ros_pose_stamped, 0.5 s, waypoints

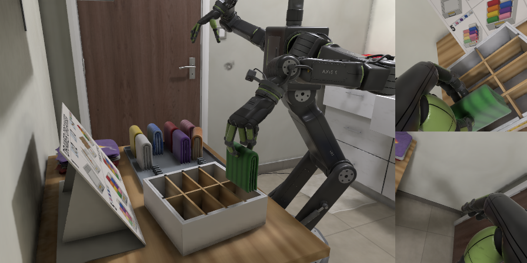R 363 -187 425, 0 0 -100, 100 0 0, 96, tips 15 -12 123, 21 106 124, 4 106 125, -13 107 122, -28 104 102. L 344 598 193, -1 0 -100, -90 -43 1, 26, tips 14 -26 124, 23 -67 125, 6 -67 125, -10 -42 56, -22 -42 51. Base. Camera 507 1311 488, -7 -94 -32, -100 7 0
right_pose: {position: {x: 0.3632, y: -0.1869, z: 0.4250}, orientation: {x: -0.707, y: -0.707, z: 0.001, w: 0.000}}
right_gripper: {position: 0.0960}
right_thumb: {thumb_x: 0.0150, thumb_y: -0.0120, thumb_z: 0.1231}
right_index: {index_x: 0.0211, index_y: 0.1057, index_z: 0.1242}
right_middle: {middle_x: 0.0040, middle_y: 0.1063, middle_z: 0.1253}
right_ring: {ring_x: -0.0125, ring_y: 0.1067, ring_z: 0.1216}
right_little: {little_x: -0.0281, little_y: 0.1044, little_z: 0.1022}
left_pose: {position: {x: 0.3438, y: 0.5980, z: 0.1934}, orientation: {x: 0.846, y: -0.534, z: -0.004, w: 0.004}}
left_gripper: {position: 0.0262}
left_thumb: {thumb_x: 0.0144, thumb_y: -0.0256, thumb_z: 0.1239}
left_index: {index_x: 0.0234, index_y: -0.0668, index_z: 0.1252}
left_middle: {middle_x: 0.0057, middle_y: -0.0669, middle_z: 0.1248}
left_ring: {ring_x: -0.0098, ring_y: -0.0425, ring_z: 0.0560}
left_little: {little_x: -0.0221, little_y: -0.0420, little_z: 0.0506}
base: {forward: 0.0000, left: 0.0000, turn_left: 0.000}

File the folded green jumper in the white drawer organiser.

right_pose: {position: {x: 0.3631, y: -0.1868, z: 0.4250}, orientation: {x: -0.707, y: -0.707, z: 0.001, w: 0.000}}
left_pose: {position: {x: 0.3438, y: 0.5999, z: 0.1364}, orientation: {x: 0.848, y: -0.530, z: -0.004, w: 0.005}}
left_gripper: {position: 0.0114}
left_thumb: {thumb_x: 0.0151, thumb_y: -0.0359, thumb_z: 0.1217}
left_index: {index_x: 0.0228, index_y: -0.0616, index_z: 0.1241}
left_middle: {middle_x: 0.0055, middle_y: -0.0622, middle_z: 0.1231}
left_ring: {ring_x: -0.0099, ring_y: -0.0423, ring_z: 0.0563}
left_little: {little_x: -0.0217, little_y: -0.0416, little_z: 0.0508}
